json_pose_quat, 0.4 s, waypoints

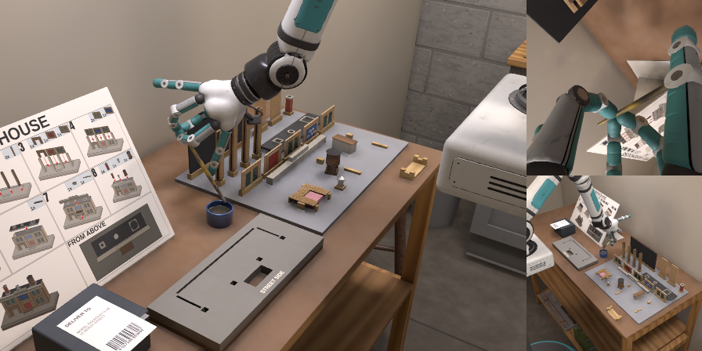R 688 125 169, 71 36 -60, -28 93 22, 3, tips 0 -8 132, 100 -32 140, 6 8 133, -6 8 133, -100 -33 140. Base. Camera -16 952 690, 45 -74 -49, -84 -54 4
{"arm": {"position": [0.688, 0.125, 0.169], "rotation": [0.416, -0.084, 0.891, 0.160], "gripper": 0.003, "thumb": [0.000, -0.008, 0.132], "index": [0.100, -0.032, 0.140], "middle": [0.006, 0.008, 0.133], "ring": [-0.006, 0.008, 0.133], "little": [-0.100, -0.033, 0.140]}, "base": [0.000, 0.000, 0.000]}

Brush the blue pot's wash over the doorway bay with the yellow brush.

{"arm": {"position": [0.689, 0.127, 0.145], "gripper": 0.000, "thumb": [0.000, -0.001, 0.127], "middle": [0.000, 0.003, 0.127], "ring": [-0.001, 0.004, 0.130], "little": [-0.100, -0.032, 0.140]}}
